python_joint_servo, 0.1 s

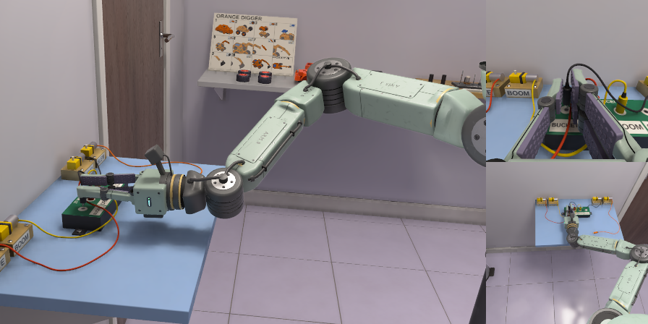R joints 46 93 -114 106 -14 -61 -66, 937 33 71, 100 1 -6, 1 -100 2, 10. Torso joints 582. Camera 620 812 459, 5 -93 -37, -100 -8 6
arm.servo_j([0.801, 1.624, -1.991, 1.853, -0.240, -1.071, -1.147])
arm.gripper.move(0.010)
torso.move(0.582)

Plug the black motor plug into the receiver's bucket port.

arm.servo_j([0.798, 1.616, -1.998, 1.847, -0.249, -1.072, -1.146])
arm.gripper.move(0.000)
